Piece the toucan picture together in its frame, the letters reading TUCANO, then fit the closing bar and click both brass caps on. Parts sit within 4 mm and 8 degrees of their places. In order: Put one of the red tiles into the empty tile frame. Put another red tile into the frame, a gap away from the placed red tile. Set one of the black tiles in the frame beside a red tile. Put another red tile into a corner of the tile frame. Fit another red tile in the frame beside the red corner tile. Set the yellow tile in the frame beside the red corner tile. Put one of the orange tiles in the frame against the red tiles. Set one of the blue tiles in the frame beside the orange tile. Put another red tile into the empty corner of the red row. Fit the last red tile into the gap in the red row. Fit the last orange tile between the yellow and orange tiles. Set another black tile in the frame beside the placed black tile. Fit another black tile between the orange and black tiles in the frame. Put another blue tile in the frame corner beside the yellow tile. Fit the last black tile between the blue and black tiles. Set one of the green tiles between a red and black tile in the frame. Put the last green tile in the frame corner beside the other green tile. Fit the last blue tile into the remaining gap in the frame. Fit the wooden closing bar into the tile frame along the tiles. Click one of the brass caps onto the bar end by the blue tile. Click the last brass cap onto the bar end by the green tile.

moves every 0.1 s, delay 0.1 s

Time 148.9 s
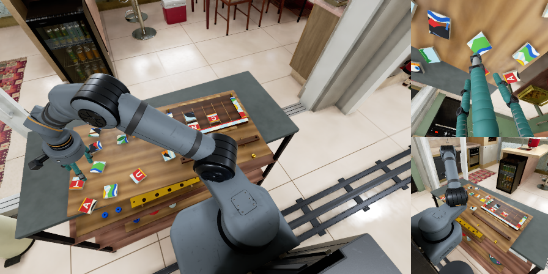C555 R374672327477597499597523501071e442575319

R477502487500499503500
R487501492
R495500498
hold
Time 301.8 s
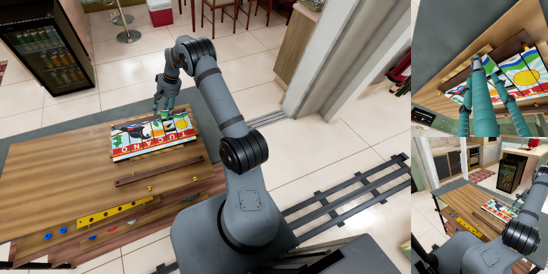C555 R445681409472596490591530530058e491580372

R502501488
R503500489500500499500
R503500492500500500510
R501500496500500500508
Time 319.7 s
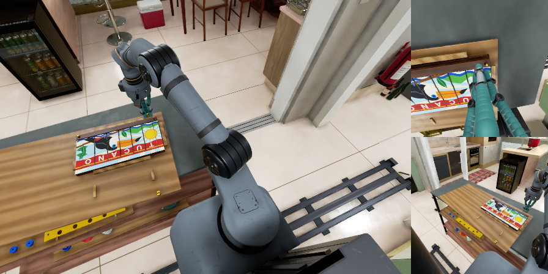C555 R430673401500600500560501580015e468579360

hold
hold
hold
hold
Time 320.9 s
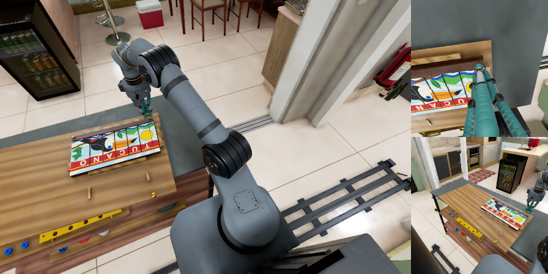C555 R430673401500600500560500580015e468579361

R501506501
R501507501
R501506501
R500505500
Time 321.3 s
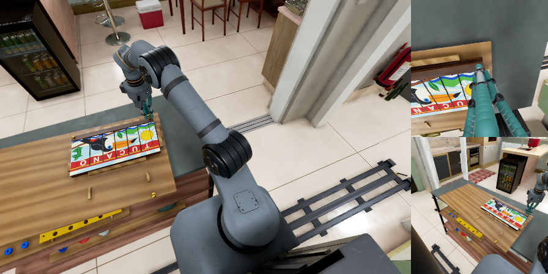C555 R431676401500600500560500580015e468580362

R500505500
R500506500
R500504500
hold
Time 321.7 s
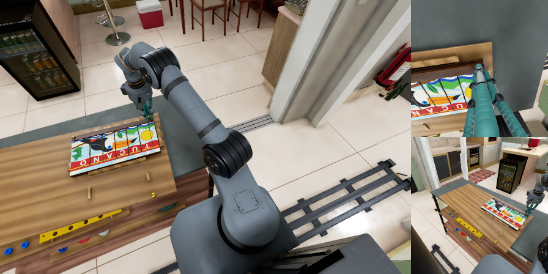C555 R430678401500600500560500580015e468581362

hold
R501503500
R501506500500500500500
R500508500
R500509499
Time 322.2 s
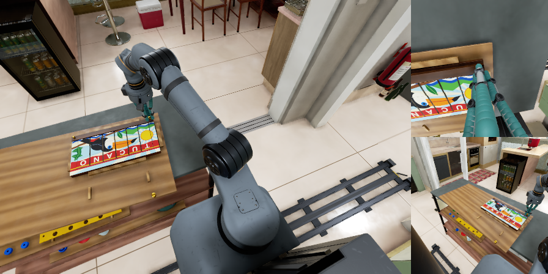C555 R430679402500600500560500580015e468582362

R500510500
hold
R500510500
hold
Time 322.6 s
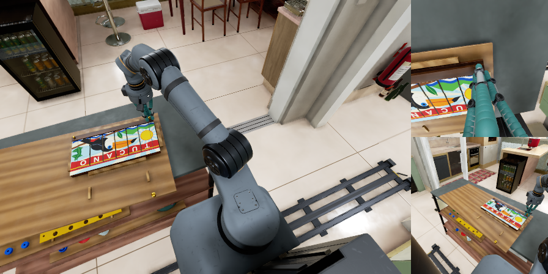C555 R430679402499600501560500580015e467582363

hold
R500505499
R500500499499500499511
R501499499
R500499500500500500500
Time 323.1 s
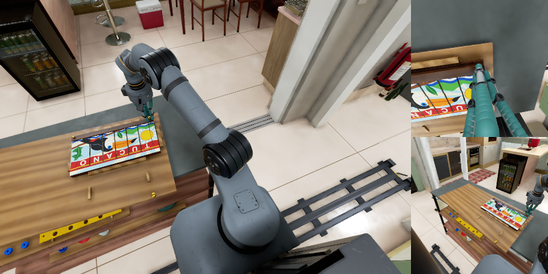C555 R431679401500600500560500580018e468582362

hold
R500498500
R500494500
R500490500
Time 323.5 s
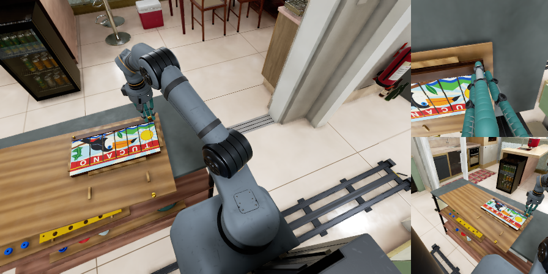C555 R431679401500600500560500580026e468581362

R500490500
R500493500
hold
hold
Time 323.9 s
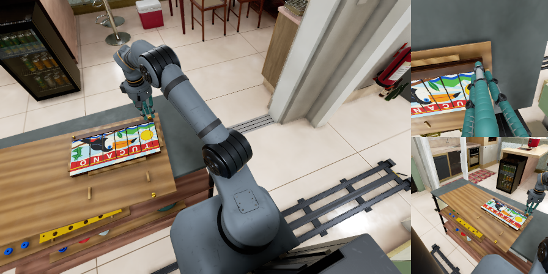C555 R431675401500600500560500580026e469580361

hold
R500500500500500500481
hold
hold
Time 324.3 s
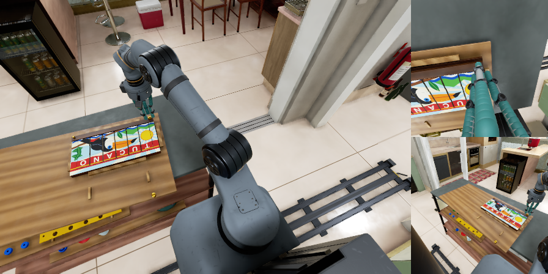C555 R431675401500600500560500580018e469580361

hold
hold
hold
R500503500
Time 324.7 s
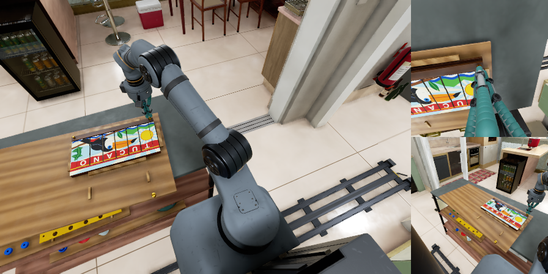C555 R431675401500600500560500580003e469580361

R500508500
R500512500
R500514500
R500515500
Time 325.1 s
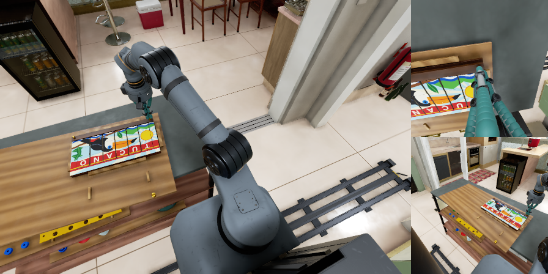C555 R430677402499600501560500580003e468581363

R500516500
R500516500499500499497
hold
hold
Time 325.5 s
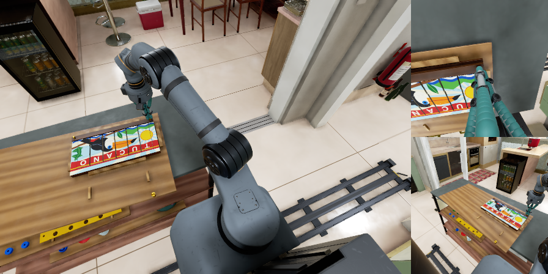C555 R430678403499600501560499580002e467581363

hold
hold
R500509500
R500502500
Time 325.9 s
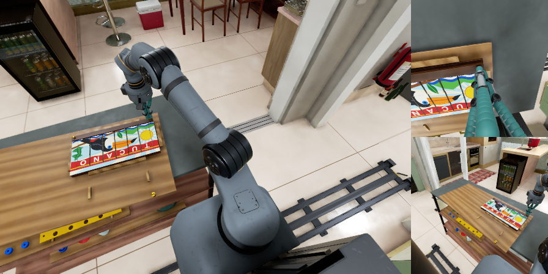C555 R430677402499600501560499580002e468581362

R500497499
R500493499500500500520
R500493499500500500500
R500497500
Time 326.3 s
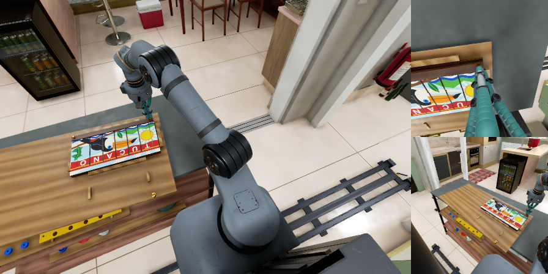C555 R430675401500600500560500580006e468580361

R500500501
hold
hold
hold
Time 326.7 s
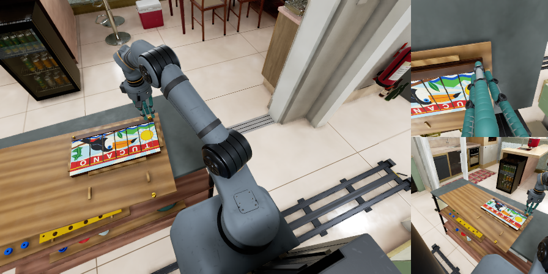C555 R431675401500600500560500580026e468580361

R500504500
R500508500
R500509500
R500507500
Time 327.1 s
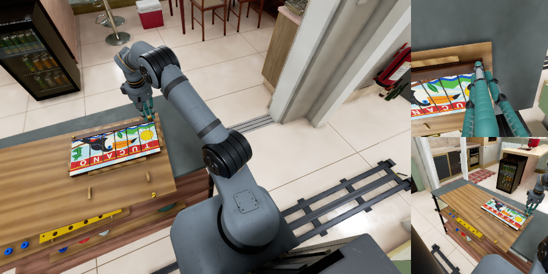C555 R431678401500600500560500580026e468581362

hold
R500501500
hold
R500500500500500500487
hold
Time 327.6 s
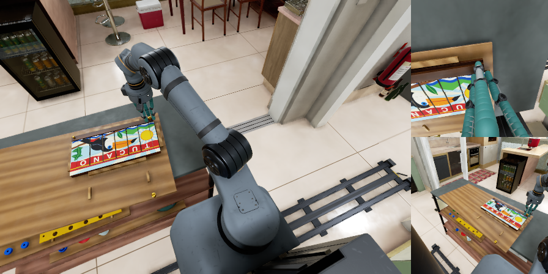C555 R431679401500600500560500580026e468581362

hold
hold
hold
hold
R500500499500500500497
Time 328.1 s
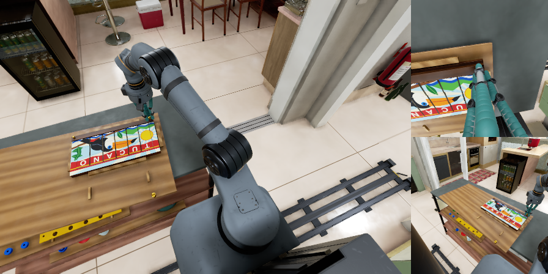C555 R431679401500600501560500580015e468581362

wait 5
R500499499
hold
R500498499
hold
hold
R500500499
hold
hold
hold
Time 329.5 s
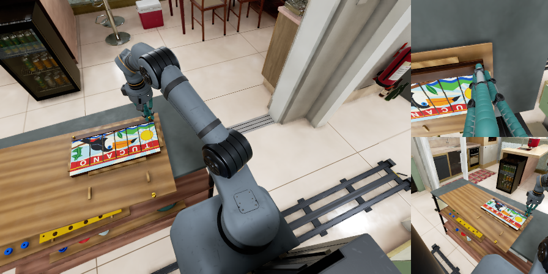C555 R430679401500600501560500580015e468581362

R500500500
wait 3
R500500500500500500517
hold
hold
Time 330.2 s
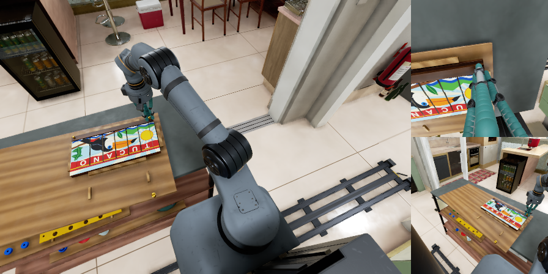C555 R430679402500600500560500580022e468581362

hold
hold
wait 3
R500497500
R500493499
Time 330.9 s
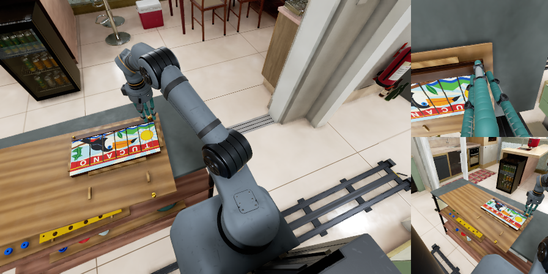C555 R431679402500600500560500580033e468581362

R501489496500499500500
R502488492500496500500
R504489482500491500500
R505492471499487500500
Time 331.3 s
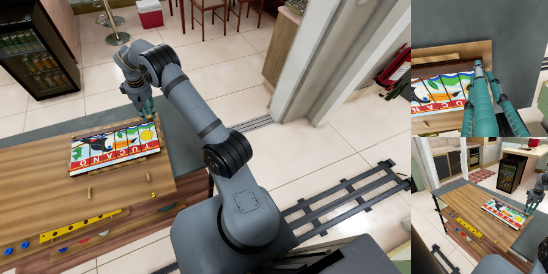C555 R431674399500600501556500583033e470575359

R508496459499482500500
R510499451500477499500
R510499446500475499500
R510500444499475500500
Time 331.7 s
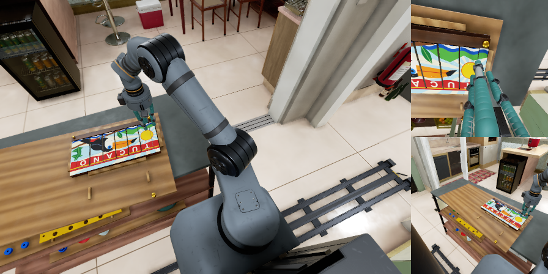C555 R435672380500600501529499596033e474564347

R511500444499475499500
R512500445499475499500
R511500444498475499500
R511500444499475499500
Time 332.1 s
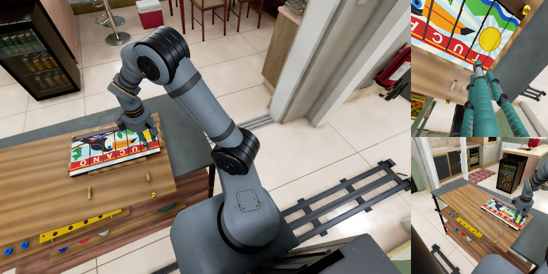C555 R440672355499600501490499600033e478556335

R511501444499475499500
R510502444499475499500
R510503445499475499500
R510505447499475499500
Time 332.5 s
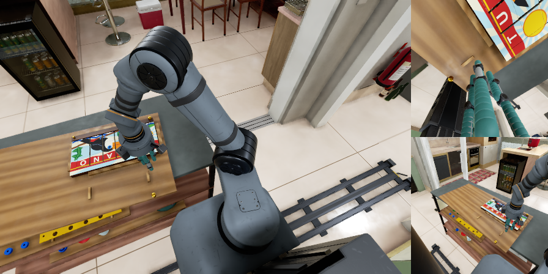C555 R444673331500600501453499588033e480551322

R509508453498478499500
R507508460498482500500
R505507473499488500500
R503504485499494499500
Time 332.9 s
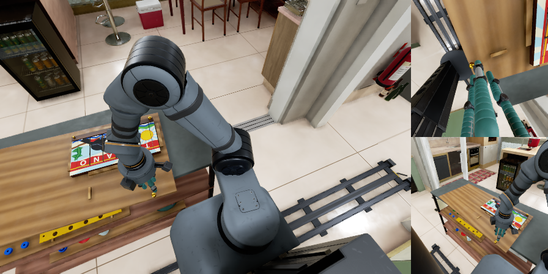C555 R448676312499600500428499570033e478550313

R501502494499497499500
hold
hold
hold
